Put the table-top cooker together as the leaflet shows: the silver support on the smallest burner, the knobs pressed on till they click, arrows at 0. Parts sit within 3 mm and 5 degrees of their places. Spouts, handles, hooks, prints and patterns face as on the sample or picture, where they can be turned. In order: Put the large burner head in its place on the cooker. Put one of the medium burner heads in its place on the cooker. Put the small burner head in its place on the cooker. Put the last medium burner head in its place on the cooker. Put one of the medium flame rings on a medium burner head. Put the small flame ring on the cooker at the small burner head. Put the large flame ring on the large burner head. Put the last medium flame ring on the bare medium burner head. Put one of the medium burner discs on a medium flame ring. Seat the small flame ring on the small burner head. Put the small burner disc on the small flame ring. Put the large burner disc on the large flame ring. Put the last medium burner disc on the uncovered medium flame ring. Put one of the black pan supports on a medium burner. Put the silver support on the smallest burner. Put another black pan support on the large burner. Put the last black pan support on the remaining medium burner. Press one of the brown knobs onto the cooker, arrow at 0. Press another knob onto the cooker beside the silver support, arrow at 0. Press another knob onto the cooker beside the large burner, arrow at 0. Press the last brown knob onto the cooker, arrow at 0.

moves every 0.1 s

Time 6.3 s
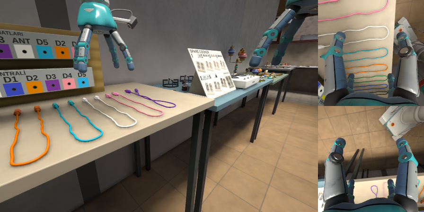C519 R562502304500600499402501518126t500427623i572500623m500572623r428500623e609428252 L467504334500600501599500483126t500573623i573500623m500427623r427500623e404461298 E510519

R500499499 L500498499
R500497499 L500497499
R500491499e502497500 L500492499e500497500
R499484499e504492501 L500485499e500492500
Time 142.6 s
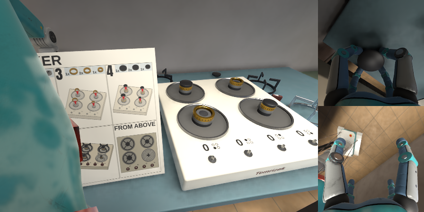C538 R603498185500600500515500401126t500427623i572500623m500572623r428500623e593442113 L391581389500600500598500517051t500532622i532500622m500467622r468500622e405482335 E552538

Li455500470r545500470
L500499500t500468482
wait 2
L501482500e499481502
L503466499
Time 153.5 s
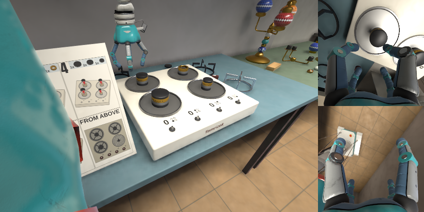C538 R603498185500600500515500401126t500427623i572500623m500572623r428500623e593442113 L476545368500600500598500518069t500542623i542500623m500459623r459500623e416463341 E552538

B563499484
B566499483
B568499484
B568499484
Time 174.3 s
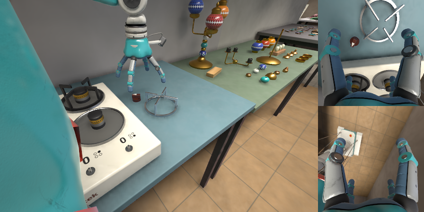C538 R603498185500600500515500401126t500427623i572500623m500572623r428500623e593442113 L489552352499600500597501476126t500580619i580500619m500420619r420500619e417478342 E552538

L542520506501504499500
L537519505500503499500
L530516504500502500500
L517509502
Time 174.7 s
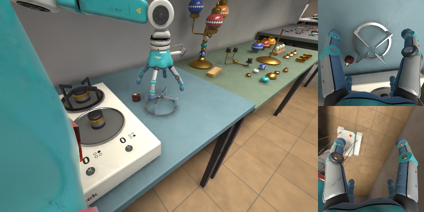C538 R603498185500600500515500401126t500427623i572500623m500572623r428500623e593442113 L504560354499600500596500472126t500580619i580500619m500420619r420500619e433492344 E552538

hold
hold
hold
L500499500500502499500
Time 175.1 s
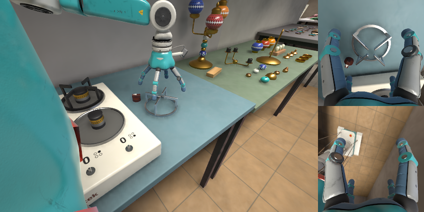C538 R603498185500600500515500401126t500427623i572500623m500572623r428500623e593442113 L504560354500600500596500471126t500580619i580500619m500420619r420500619e434493345 E552538

L500500500500503499500
L499505500500503500500
L499512500
L500518500500501500500
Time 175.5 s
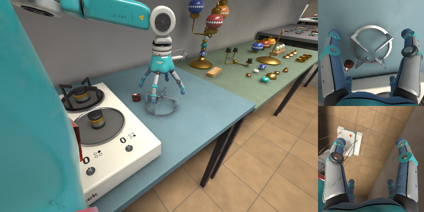C538 R603498185500600500515500401126t500427623i572500623m500572623r428500623e593442113 L504564354500600500595500468126t500580619i580500619m500420619r420500619e434494344 E552538

L500519500
L499516499
L499510499
L499504500
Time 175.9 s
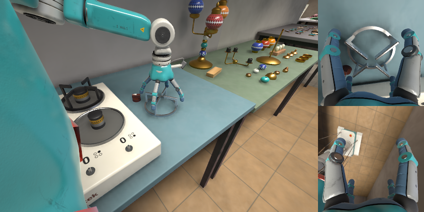C538 R603498185500600500515500401126t500427623i572500623m500572623r428500623e593442113 L504571354500600500595500468126t500580619i580500619m500420619r420500619e435498343 E552538

hold
hold
Lt500495503i494500503m500505503r503500502
Lt500488505i486500504m500513505r511500505
Lt500488504m500513504r511500504
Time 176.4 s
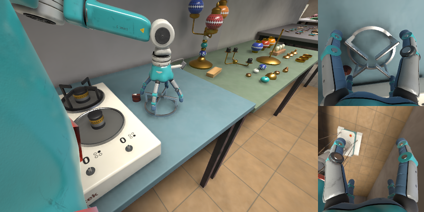C538 R603498185500600500515500401126t500427623i572500623m500572623r428500623e593442113 L504571354500600500595500468126t500575621i575500622m500424621r423500620e435498343 E552538

L500499500i491500502m500511502r510500503
Lt500502500i498500501m500502501r503500502
Lt500492503i474500504m500524505r526500505
Lt500474505i450500500m500549501r551500502
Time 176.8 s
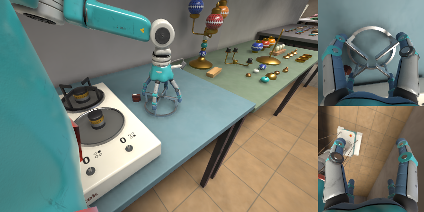C538 R603498185500600500515500401126t500427623i572500623m500572623r428500623e593442113 L504571354500600500595500468126t500571623i568500623m500432623r430500623e435498343 E552538

Lt500460503i434500490m500566492r567500493
hold
Lt500461502
hold
Lr565501492
hold
L499497500
L500485500t500463502i436501490m500563492r564501493
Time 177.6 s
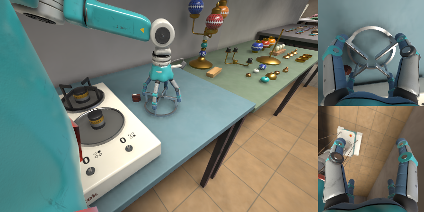C538 R603498185500600500515500401126t500427623i572500623m500572623r428500623e593442113 L504570354500600500595500468123t500570623i567500623m500433624r431500623e435498343 E552538

L501471499t500463503i437501491r563501494
L507460495i437501491m501562493r563501494
L513456490t500464503i438501491m501561493r562502494
L518456487i438502492r561502495
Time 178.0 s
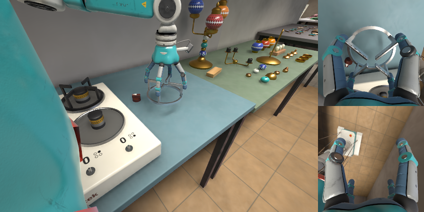C538 R603498185500600500515500401126t500427623i572500623m500572623r428500623e593442113 L508553351500600500595500468123t500570623i567500623m500433624r431500623e436491345 E552538

L520459484i439502492m501560494r561502495
L522460482i439502492m501560494r561502495
L523462483i439502492m501560494r560502495
L520466485i439502492m501559494r560502495
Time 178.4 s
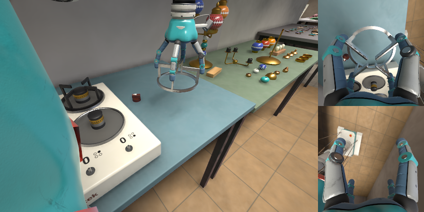C538 R603498185500600500515500401126t500427623i572500623m500572623r428500623e593442113 L518537344500600500595500468123t500570623i567500623m500433624r431500623e444487348 E552538

L516472487i439502492m501559494r560502495
L509483492t500465503i440502492m501559494r560502495
Li440503493m501559494r560503496
Li440503493m501559494r560503496
Li440503493m501559495r560503496
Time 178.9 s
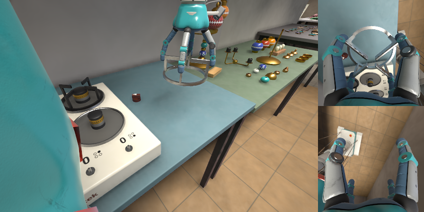C538 R603498185500600500515500401126t500427623i572500623m500572623r428500623e593442113 L521532341500600500595500468123t500570623i567500623m500433624r431500623e449485348 E552538

Li440503493m501559495r560503496 B500500501
Li440503493m501559494r560503496 B496500507
L499498500i440503492m501559494r560503495 B490500520
Li440503492m501559494r560503495 B484500536
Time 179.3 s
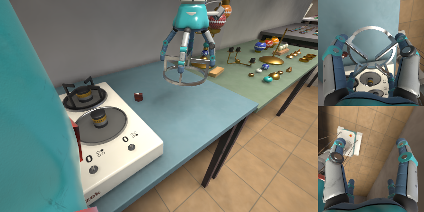C538 R603498185499600500515500401126t500427623i572500623m500572623r428500623e593442113 L521532341500600500595500468123t500570623i567500623m500433624r431500623e449485348 E552538

R497498499 L496497498i440503493m501559495r560504496 B477500549
Li440504493m501559495r560504496 B472501561
L499498500i440504493m502559495r559504496 B469502572
R500499500 Li440504493m502559495r560504496 B467503582
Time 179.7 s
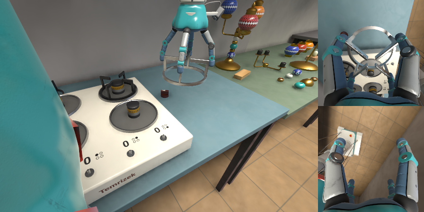C538 R604498186500600500515500401126t500427623i572500623m500572623r428500623e594442113 L521532341500600500595500468123t500570623i567500623m500433624r431500623e449485348 E552538

L499498500i440504493m502559495r560504496 B466503590
R500499500 Lt500464503i440504493m502559495r560504496 B466504594
Li439504493m502559495r560504496 B469506592
Li439504493m502559495r560504496 B474507585
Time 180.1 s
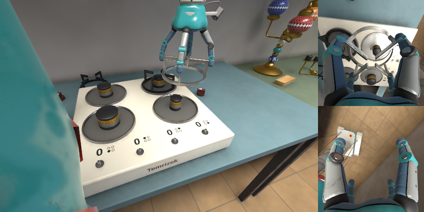C538 R604498186500600500515500401126t500427623i572500623m500572623r428500623e594442114 L521532342500600500595500468123t500570623i567500623m500433624r431500623e449485348 E552538

Li439504493m502559495r560504496 B479508576
R500499500 Li439504493m502559495r560505496 B486509564
Li439504493m502559495r560505496 B493510549
L501499501i439504492m502558495r560505496
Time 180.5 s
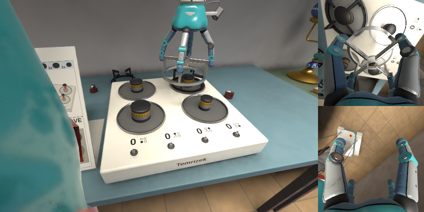C538 R603498186500600500515500401126t500427623i572500623m500572623r428500623e594442114 L521532342500600500595500468123t500570623i567500623m500433624r431500623e449485349 E552538

R501500500 Li439505492m502558495r559505496
R501500497 L503498499i439505492m502558495r559505496
Li439505492m502558495r559505496
L498497498i439505492m502558495r559505496
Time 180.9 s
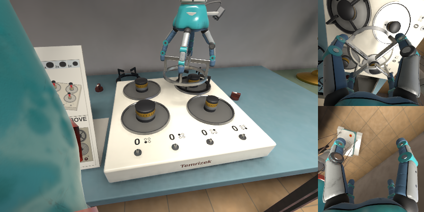C538 R603498185500600500515500401126t500427623i572500623m500572623r428500623e593442113 L521532341500600500595500468123t500570623i567500623m500433624r431500623e449485348 E552538

Li439505492m502558495r559505496
Li439505492m502558495r559505496
Li439505492m502557495r559505496
R499498499 Li439505492m502557495r559505496
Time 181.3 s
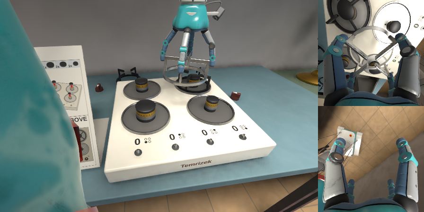C538 R603498185500600500515500401126t500427623i572500623m500572623r428500623e593442113 L521532341500600500595500468123t500570623i567500623m500433624r431500623e449485348 E552538

Li439505492m502557495r559505496
L507499495500503500500i439505492m502557495r559505496 B500500500
L522502488500507500500i439505492m502557495r559505496
L533505482500511500500i439505492m502557495r558506496
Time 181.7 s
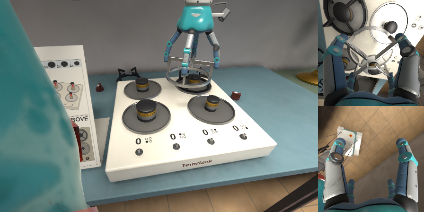C538 R603498185500600500515500401126t500427623i572500623m500572623r428500623e593442113 L526533339500600500593500463123t500570623i567500623m500433624r431500623e454487348 E552538

L542510479500514500500i439505492m502557495r558506496
L539517480500514500500i439505492m502557496r558506496
L527522485501512499500i439505492m502557496r558506496
R498499499 L514519491501509499500i439506492m502556496r558506496
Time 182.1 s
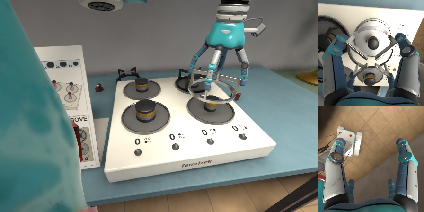C538 R603498185500600500515500401126t500427623i572500623m500572623r428500623e593442113 L541540331500600500584500445124t500570623i567500623m500433624r431500623e470492344 E552538

L505509496i439506492m502556496r558506496
Li439506492m502556496r558506496
Li439506492m502556496r558506496
Li439506492m502556496r558506496
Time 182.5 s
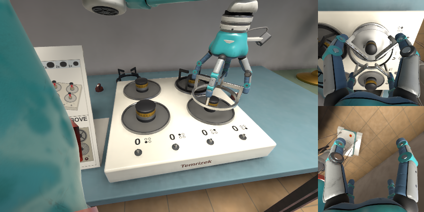C538 R603498185500600500515500401126t500427623i572500623m500572623r428500623e593442113 L543543330500600501582500442124t500570623i567500623m500433624r431500623e472493343 E552538

Li439506492m502556496r558506496
L499499500i439506492m502556496r558506496
L499506500i439506492m502556496r558506496
L498514500i439506492m502556496r558506497
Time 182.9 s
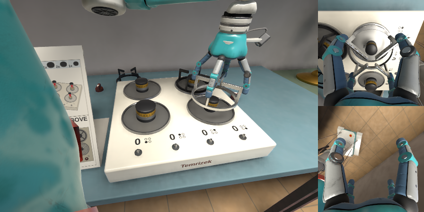C538 R603498185500600500515500401126t500427623i572500623m500572623r428500623e593442113 L543545330500600500582500442124t500570623i567500623m500433624r431500623e471494343 E552538

L498517499i439506492m502556496r558506497
L499516499i438506492m502556496r558506497
L499512499499500500500t500463503i438506492m502556496r558507497
L500508500i438506492m502555497r558507497
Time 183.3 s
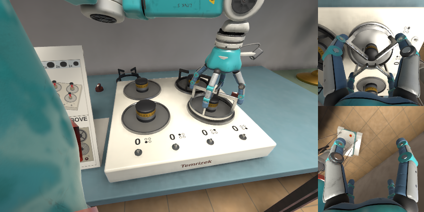C538 R603498185500600500515500401126t500427623i572500623m500572623r428500623e593442113 L542552330500600500582500442124t500570623i567500623m500433624r431500623e471497342 E552538

L500506500i438506491m502556496r558507496
L499504499i438506491m503556496r558507496
L499501499i438506491m503556496r558507496
Lt501464503i438506491m503555496r558507496
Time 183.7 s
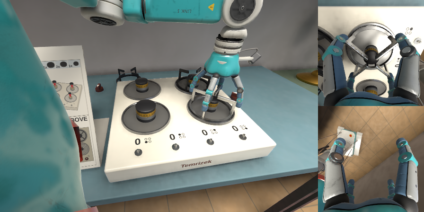C538 R603498185500600500515500401126t500427623i572500623m500572623r428500623e593442113 L543555330500600500582500442124t500570623i567500623m500433624r431500623e471498342 E552538

Li438506492m503555497r558507497
Li438507492m503555497r558507497
L499500500t500473504i452505498m502542501r545505501
Lt500491502i484502503m501514503r515502503
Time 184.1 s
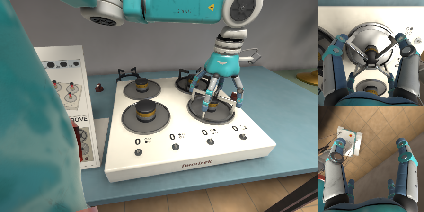C538 R603498185500600500515500401126t500427623i572500623m500572623r428500623e593442113 L543555330500600500582500442124t500570623i567500623m500432623r431500623e471498342 E552538

Lt500501500i501500500m500499500r499500500
Lt500502500i502500500m500498500r498500500
Lt500503501i503500501m500498501r498500501
Lt500503500i503500501m500497500r498500500
Lt500502499i504500499m500496499r497500499
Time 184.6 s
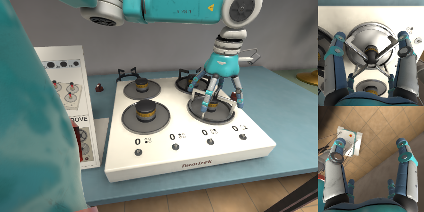C538 R603498185500600500515500401126t500427623i572500623m500572623r428500623e593442113 L542555331500600500582500442126t500575622i574500623m500427623r425500622e471499341 E552538

Li502500499r498500499
L500496499t500502498i504500498m500496498r497500498
L500482499t500503498i504500497m500496497r497500498
L496468502t500502499i503500498m500498498r499500499
L480470509501499500500t500503498i504500497m500496497r497500498
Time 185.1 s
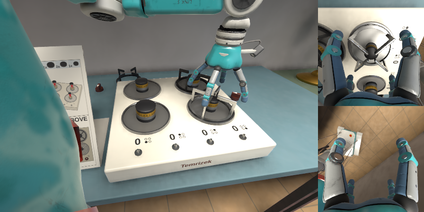C538 R603498185500600500515500401126t500427623i572500623m500572623r428500623e593442113 L542548331500600500582500442126t500578620i577500621m500423620r422500620e470495343 E552538

L464480516500498500500m500497498
L455490520
L453496521500499500500
L452500521500498500500
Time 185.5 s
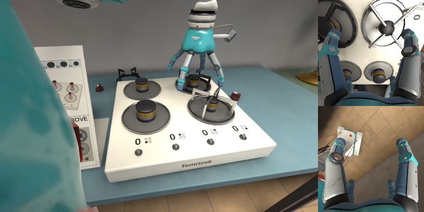C538 R603498185500600500515500401126t500427623i572500623m500572623r428500623e593442113 L524543339500600500583500444126t500580619i580500619m500420619r420500619e452490347 E552538

L452501521500498500500
L452501522500498501500
L452502522
L452502521500498500500
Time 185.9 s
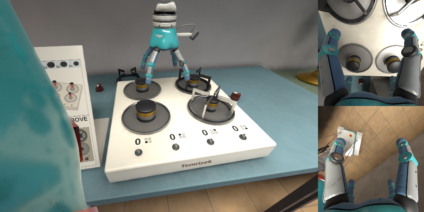C538 R603498185500600500515500401126t500427623i572500623m500572623r428500623e593442113 L503544349500600500584500446126t500580619i580500619m500420619r420500619e431482346 E552538

L452502521
L452502522500498500500
L452503521
L452504520500498500500
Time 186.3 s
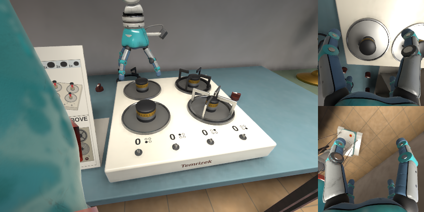C538 R603498185500600500515500401126t500427623i572500623m500572623r428500623e593442113 L482546358500600500586500449126t500580619i580500618m500420619r420500619e415470341 E552538

L451504520500498500500
L451505518500498500500
L451506517
L450506516500498500500
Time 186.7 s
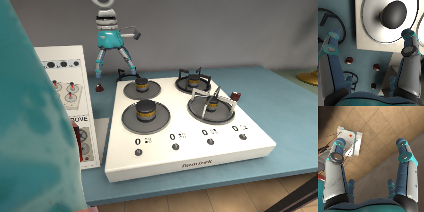C538 R603498185500600500515500401126t500427623i572500623m500572623r428500623e593442113 L460549367500600500587500451126t500580619i580500618m500420619r420500619e407457335 E552538

L449506515
L450507514500498500500
L450508513
L450508513500499501500
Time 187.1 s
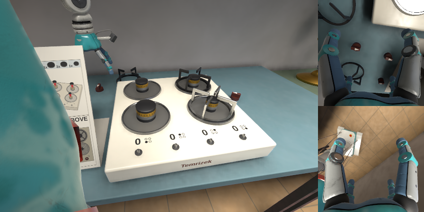C538 R603498185500600500515500401126t500427623i572500623m500572623r428500623e593442113 L438552373501600500588499453126t500580619i580500618m500420619r420500619e405449332 E552538

L449507513500498501500
L449507513
L450507513500499500500
L450508513500499500500
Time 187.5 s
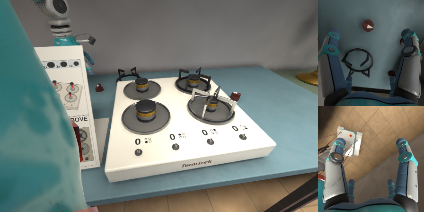C538 R603498185500600500515500401126t500427623i572500623m500572623r428500623e593442113 L416556379500600500590500455126t500580619i580500618m500420619r420500619e404450331 E552538

L451508513500498500500
L456507511
L464505509
L479502505
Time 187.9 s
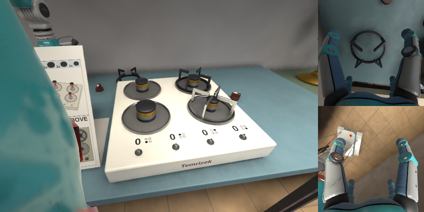C538 R603498185500600500515500401126t500427623i572500623m500572623r428500623e593442113 L397559384501600499590499457126t500580619i580500618m500420619r420500619e402457332 E552538

hold
hold
hold
hold
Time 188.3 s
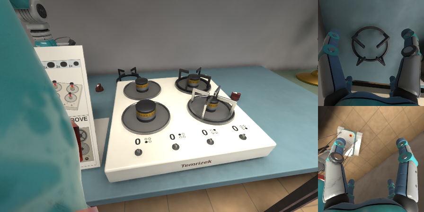C538 R603498185500600500515500401126t500427623i572500623m500572623r428500623e593442113 L395560385500600499590499457126t500580619i580500618m500420619r420500619e402458332 E552538

hold
L498506500501499500500
L497513499
L498520499
